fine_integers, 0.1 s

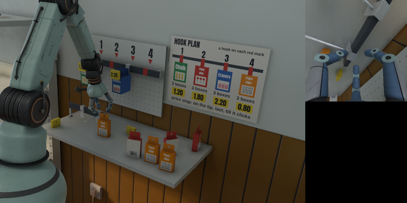R 454 101 88, 25 -1 -97, 97 0 25, 48, tips 0 -32 146, 28 16 146, -28 16 146. Base. Camera -575 -799 626, 81 48 -34, 53 -85 6
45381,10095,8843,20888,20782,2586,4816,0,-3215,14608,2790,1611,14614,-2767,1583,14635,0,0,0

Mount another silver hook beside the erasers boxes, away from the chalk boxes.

45387,10126,8632,20871,20778,2609,4118,0,-2985,14592,2521,1478,14572,-2593,1487,14615,-16,14,1
